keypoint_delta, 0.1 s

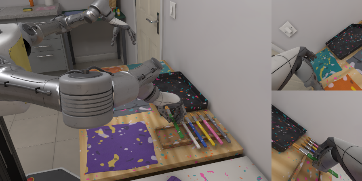R 120 552 743, 17 99 3, 96 -17 21, 8, tips 17 40 133, 24 64 135, 6 64 135, -11 65 131. L -87 420 1284, 0 100 0, -97 0 -22, 104, tips 9 10 133, 25 -112 135, 7 -113 135, -11 -113 131. Base. Camera 1427, -2 49 87, 100 4 0

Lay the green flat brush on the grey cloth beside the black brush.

R474495522503498499488502496t500509497i499495498m500497499r500499499 L500500500500500500500500500 B500500500
